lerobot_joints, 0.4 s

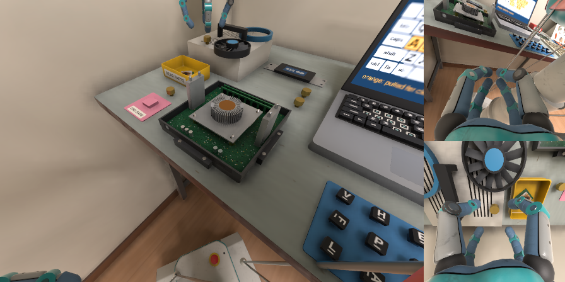R joints 96 32 -106 53 118 -71 -41, 599 -189 961, 0 0 -100, 27 96 0, 62, tips 0 -38 123, 38 0 123, 0 38 123, -37 0 123. L joints -16 55 -45 134 -84 23 -102, 170 99 872, 19 -95 -26, -33 -31 89, 13, tips 0 14 123, 13 0 124, 0 -13 124, -13 0 123. Torso joints 478. Base. Head -21 50. Camera 148 -28 1066, 60 -23 -77, -36 -93 0
{"right_j1.pos": 96.5, "right_j2.pos": 32.4, "right_j3.pos": -106.4, "right_j4.pos": 53.3, "right_j5.pos": 117.8, "right_j6.pos": -71.3, "right_j7.pos": -41.1, "right_grip.pos": 49, "right_thumb_x.pos": 0.0, "right_thumb_y.pos": -37.9, "right_thumb_z.pos": 122.6, "right_index_x.pos": 37.9, "right_index_y.pos": 0.0, "right_index_z.pos": 122.7, "right_middle_x.pos": 0.0, "right_middle_y.pos": 37.7, "right_middle_z.pos": 123.0, "right_ring_x.pos": -37.5, "right_ring_y.pos": 0.0, "right_ring_z.pos": 122.9, "left_j1.pos": -16.2, "left_j2.pos": 55.0, "left_j3.pos": -44.6, "left_j4.pos": 133.7, "left_j5.pos": -83.5, "left_j6.pos": 23.3, "left_j7.pos": -102.4, "left_grip.pos": 11, "left_thumb_x.pos": 0.0, "left_thumb_y.pos": 13.5, "left_thumb_z.pos": 123.2, "left_index_x.pos": 13.5, "left_index_y.pos": 0.0, "left_index_z.pos": 123.5, "left_middle_x.pos": 0.0, "left_middle_y.pos": -13.3, "left_middle_z.pos": 123.7, "left_ring_x.pos": -13.4, "left_ring_y.pos": 0.0, "left_ring_z.pos": 123.2, "t1.pos": 477.7, "forward.pos": 0.0, "left.pos": 0.0, "turn_left.pos": 0.0, "pan.pos": -21.3, "tilt.pos": 50.0}

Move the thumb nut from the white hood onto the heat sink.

{"right_j1.pos": 95.0, "right_j2.pos": 31.8, "right_j3.pos": -106.3, "right_j4.pos": 53.2, "right_j5.pos": 116.9, "right_j6.pos": -70.1, "right_j7.pos": -40.8, "right_grip.pos": 27, "right_thumb_x.pos": 0.0, "right_thumb_y.pos": -25.1, "right_thumb_z.pos": 122.7, "right_index_x.pos": 25.4, "right_index_y.pos": 0.0, "right_index_z.pos": 122.7, "right_middle_x.pos": 0.0, "right_middle_y.pos": 24.9, "right_middle_z.pos": 123.1, "right_ring_x.pos": -24.6, "right_ring_y.pos": 0.0, "right_ring_z.pos": 123.0, "left_j1.pos": -16.2, "left_j2.pos": 55.0, "left_j3.pos": -44.6, "left_j4.pos": 133.7, "left_j5.pos": -83.5, "left_j6.pos": 23.3, "left_j7.pos": -102.3, "left_grip.pos": 10, "left_thumb_x.pos": 0.0, "left_thumb_y.pos": 13.6, "left_thumb_z.pos": 123.2, "left_index_x.pos": 13.6, "left_index_y.pos": 0.0, "left_index_z.pos": 123.5, "left_middle_x.pos": 0.0, "left_middle_y.pos": -13.4, "left_middle_z.pos": 123.7, "left_ring_x.pos": -13.5, "left_ring_y.pos": 0.0, "left_ring_z.pos": 123.2, "t1.pos": 477.6, "forward.pos": 0.0, "left.pos": 0.0, "turn_left.pos": 0.0, "pan.pos": -21.3, "tilt.pos": 50.0}
